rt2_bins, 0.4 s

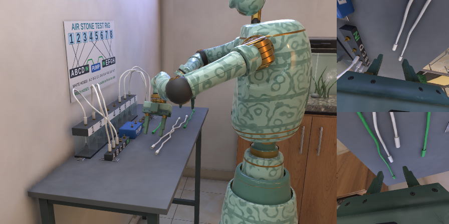R 394 -189 867, 1 -46 -89, 100 -6 4, 54. L 453 245 867, 7 44 -89, -100 7 -4, 54. Base. Camera 117 1405 1304, 22 -93 -28, -97 -23 0

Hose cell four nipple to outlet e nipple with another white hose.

0 128 131 122 120 135 134 130 127 126 123 137 133 122 130 128 128 128
